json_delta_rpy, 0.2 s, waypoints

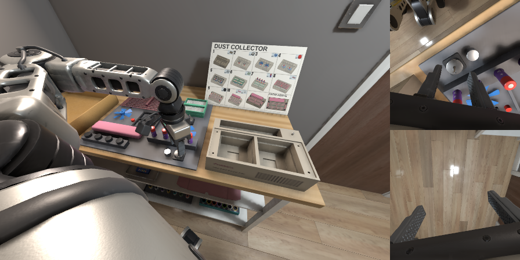R 398 -480 1090, 0 1 -100, 77 64 0, 110. L 291 266 886, 0 0 -100, 36 93 0, 46. Base. Head 37 44. Camera 105 50 1227, 57 44 -69, 61 -79 0

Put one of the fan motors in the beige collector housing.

{"right": {"position": {"x": 0.2, "y": 0.2, "z": 0.0}, "rotation": {"roll": -0.1, "pitch": -0.1, "yaw": 0.1}}, "left": {"position": {"x": 1.4, "y": -0.2, "z": -12.0}}}
